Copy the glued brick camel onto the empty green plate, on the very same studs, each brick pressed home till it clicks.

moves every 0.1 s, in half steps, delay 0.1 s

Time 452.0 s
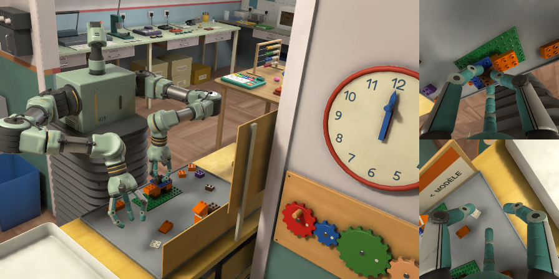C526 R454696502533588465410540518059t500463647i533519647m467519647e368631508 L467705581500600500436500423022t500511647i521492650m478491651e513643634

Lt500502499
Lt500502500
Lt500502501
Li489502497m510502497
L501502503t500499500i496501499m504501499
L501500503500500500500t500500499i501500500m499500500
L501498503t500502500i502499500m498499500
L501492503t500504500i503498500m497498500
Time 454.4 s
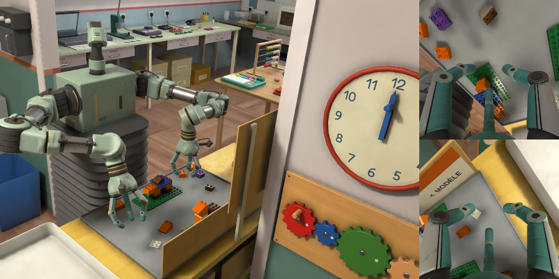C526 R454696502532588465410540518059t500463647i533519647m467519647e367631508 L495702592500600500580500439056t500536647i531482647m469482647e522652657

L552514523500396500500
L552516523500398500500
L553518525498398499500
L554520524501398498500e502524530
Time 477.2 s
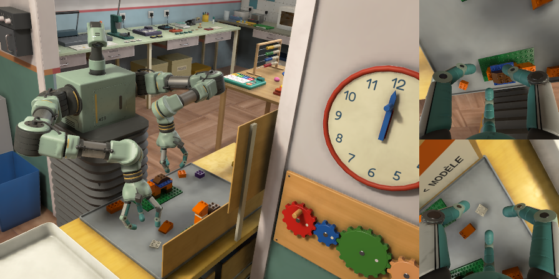C526 R464704506522595476406528522057t500456645i528517634m472516634e383633510 L485692588519598492466499406056t500536647i531482646m469482647e517623647

R524530511516500513500t500512488i499499498 L627500584467444485500
R527530510516500513500t500509495i496498497m504498497 L626500585466446487500
R527530510517500514500t500509500i489493494m511493494 L626502585466448490500
R525530509516500515500t500497503i501500500m499500500 L626502585467452492500
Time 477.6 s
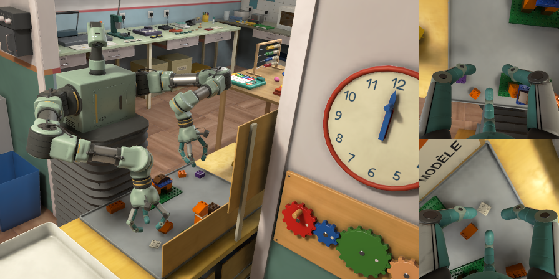C526 R468709507516597484405519524045t500468636i526515632m474515632e389635511 L504693600529594482493484402056t500536647i531482646m469482647e523625666

R521530509513500513500t500499497 L620504579471458493500
R513530506509500511500t500498495 L608508572474466495500
R508528506509500508500 L583512555482476495500
R505528503509500508500 L558516539488486497500
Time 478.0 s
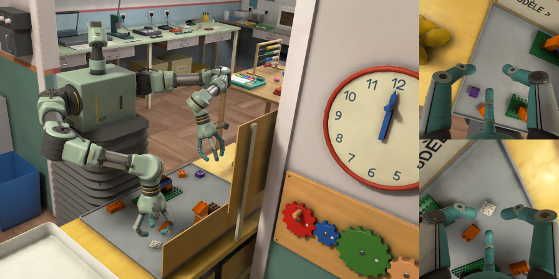C526 R472715509507599492404509525047t500468633i527515632m473516632e398639514 L526694614538589474517466408056t500536646i531482646m469482647e524633696

R505528503509500508500 L529512522
R506528502509500508500 L513506509
R504522501508500506500 L501500503500498500500
R502518501505500503500
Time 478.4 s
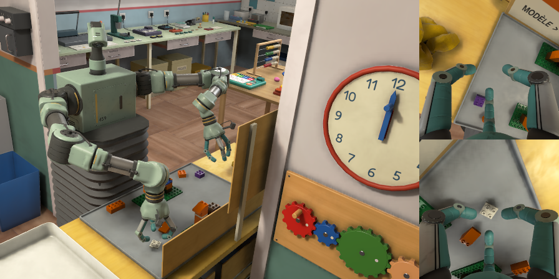C526 R473720509502600497403503525047t500468632i527516632m472516632e403643516 L531696616539588473519463409056t500536646i531482646m469482647e524636700

R499514502503500502500
R499512502
R497510501503500502500
R497510501
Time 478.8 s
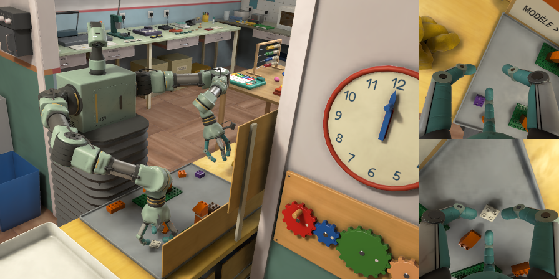C526 R473722510501600499403501525047t500468632i527516632m472516632e404644517 L530696616539588473520463409056t500536646i531482646m469482647e524636700

R497506501
hold
hold
R499498502
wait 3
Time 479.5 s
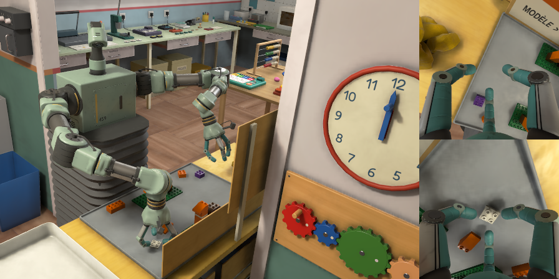C526 R473724510501600500403501525047t500468632i527516632m472516632e405645517 L530696616539588473520463409056t500536646i531482646m469482647e524636700

hold
R496498499 L497498498
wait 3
L497496501
hold
hold
R498504503
R498512503499500502500
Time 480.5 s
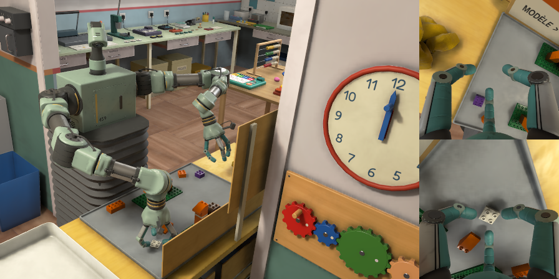C526 R473724509501600500403501525047t500468632i527516632m472516632e405645517 L530696616539588473520464409056t500536646i531482646m469482647e524636700

R498520503
R497522501
R497518501
hold
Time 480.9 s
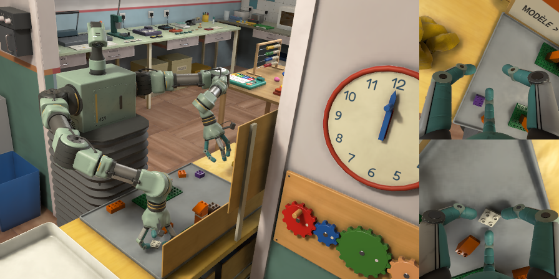C526 R473727510500600500403500525047t500468632i527516632m472516632e406648518 L530696616539588473520463409056t500536646i531482646m469482647e524636699

R498504503
hold
hold
R497498501
hold
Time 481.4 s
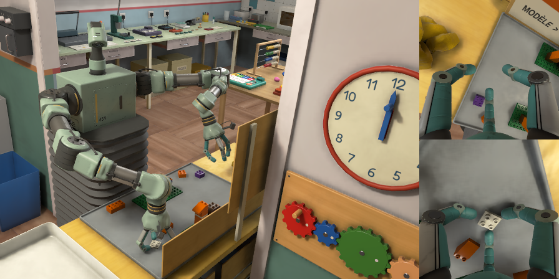C526 R473728510500600500403500525047t500468632i527516632m473516632e406648518 L530696616539588473520463409056t500536646i531482646m469482647e524636699

hold
Rt500504500i496498500m504498500
hold
Ri496498500
Rt500506500i496498500m504498500
Ri496498500m504498500
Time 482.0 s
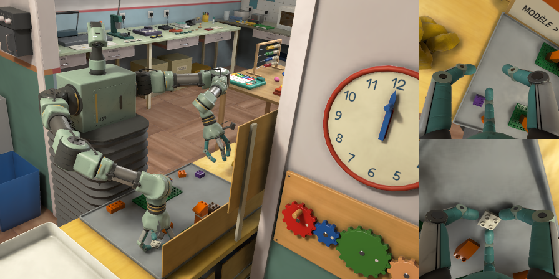C526 R473728510500600500403500525039t500472632i524514632m476514632e406648518 L530696616539588473520463409056t500536646i531482646m469482647e524636700

Ri496498500m504498500
Rt500503500i501500500m499500500
hold
Rt500498500i499500500m501500500
Rt500499499i495498498m505498498
Rt500502498i492496497m507496497
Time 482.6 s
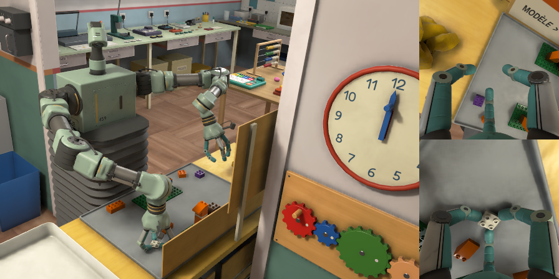C526 R473728510500600500403500525034t500476632i522512632m478512632e406648518 L530696616539588473520463409056t500536646i531482646m469482647e524636699

Rt500504498i491496496m508495496
Rm508496496
hold
Rm509497496
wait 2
R499478502
R497456505501502498500
R495424518501506498500
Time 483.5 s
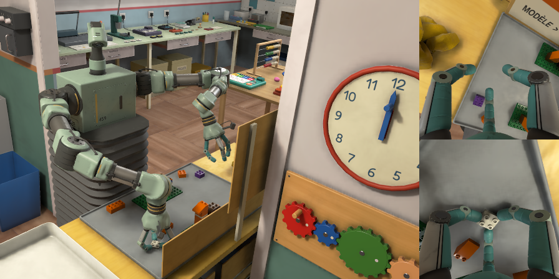C526 R473728510500600500403500525032t500478631i522511632m477511632e406648518 L530696616539588473520463409056t500536646i531482646m469482647e524636699

R489408538501512498500m509498496
R482402567501518498500
R475412596502524497500
R469430619504528498500
